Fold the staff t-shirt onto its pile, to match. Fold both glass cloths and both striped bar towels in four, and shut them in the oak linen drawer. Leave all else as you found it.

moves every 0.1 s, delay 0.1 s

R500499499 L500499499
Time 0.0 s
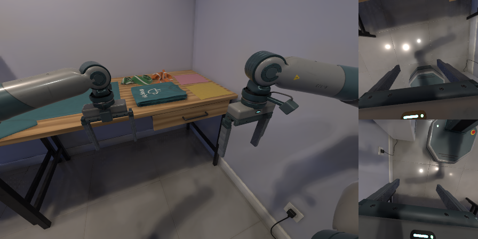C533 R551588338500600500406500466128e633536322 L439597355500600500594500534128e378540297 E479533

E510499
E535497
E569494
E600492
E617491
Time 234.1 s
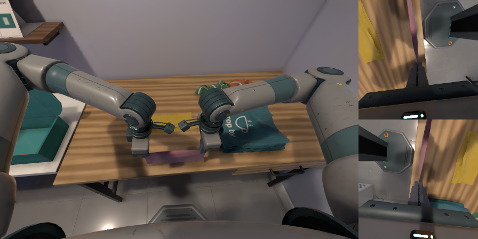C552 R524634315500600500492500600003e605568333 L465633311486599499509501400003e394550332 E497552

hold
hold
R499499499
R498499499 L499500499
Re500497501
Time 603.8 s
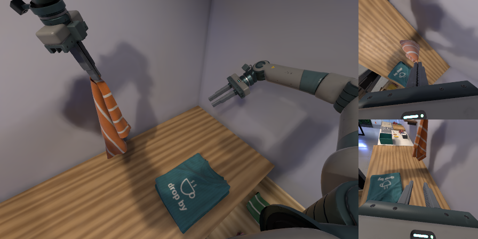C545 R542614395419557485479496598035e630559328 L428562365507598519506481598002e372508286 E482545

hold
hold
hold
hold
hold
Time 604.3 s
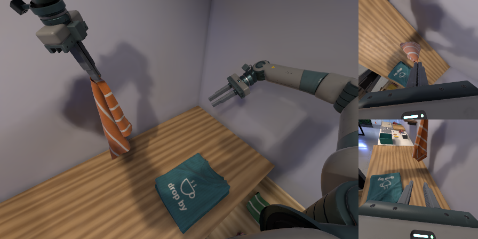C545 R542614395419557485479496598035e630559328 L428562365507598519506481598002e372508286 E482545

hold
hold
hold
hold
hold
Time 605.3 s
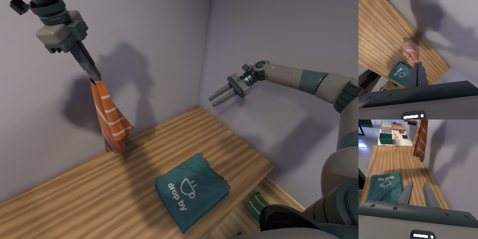C545 R542614395419557485479496598035e630559328 L428562365507598519506481598002e372508286 E482545

hold
hold
hold
hold
hold
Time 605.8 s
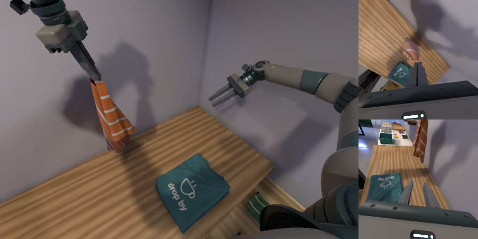C545 R542614395419557485479496598035e630559328 L428562365507598519506481598002e372508286 E482545

hold
hold
hold
hold
hold
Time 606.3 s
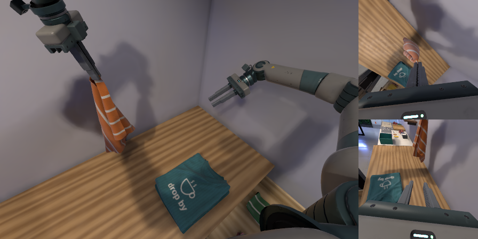C545 R542614395419557485479496598035e630559328 L428562365507598519506481598002e372508286 E482545

hold
hold
hold
hold
hold
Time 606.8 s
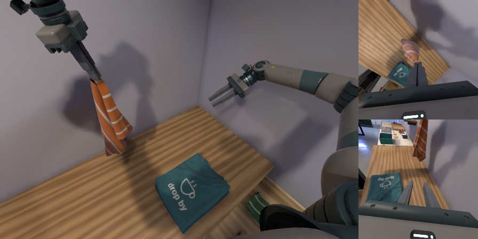C545 R542614395419557485479496598035e630559328 L428562365507598519506481598002e372508286 E482545

hold
hold
hold
hold
hold
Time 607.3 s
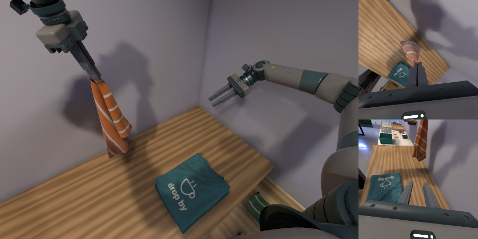C545 R542614395419557485479496598035e630559328 L428562365507598519506481598002e372508286 E482545

hold
B498501502
B490505508
B478511517
L497498493501500499500 B466517525
B457522533
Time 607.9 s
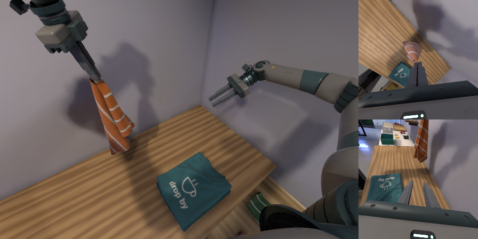C545 R541615393419556484479497598035e628558323 L428562364506598518506482598002e369508278 E482545

B449526539
B445528542
B444528543
B446526542
B451523538
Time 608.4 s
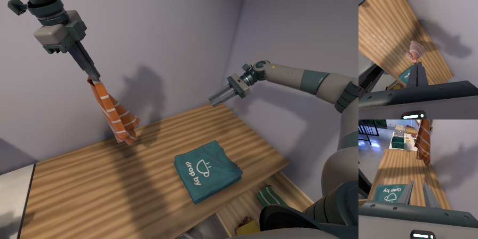C545 R542613395419557485479496598035e629559327 L429562365508598519506480598002e371508281 E482545

B459520532
L502499501 B468516525
B479511517
hold
hold
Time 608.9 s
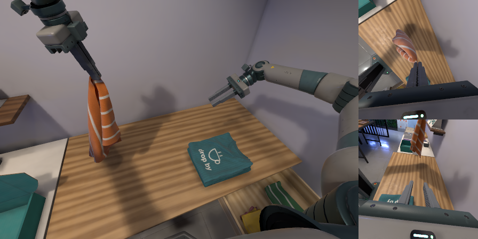C544 R542613396419557485479496598035e630559331 L428562366508598519506480598002e372509288 E482545

hold
hold
hold
hold
hold
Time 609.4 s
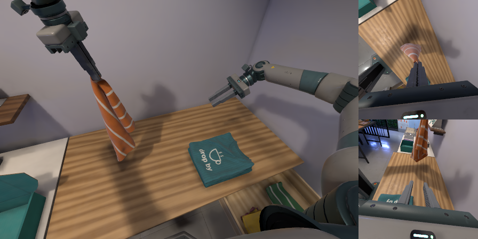C545 R541614394419556485479496598035e630559326 L428562365507598519506481598002e371508284 E482545

hold
hold
hold
hold
hold
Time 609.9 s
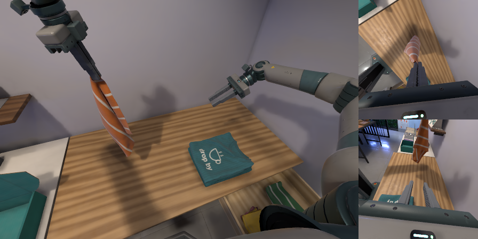C545 R542614395419557485479496598035e630559327 L428562365507598519506481598002e372508285 E482545

hold
E503500
E522500
E551500
E579500
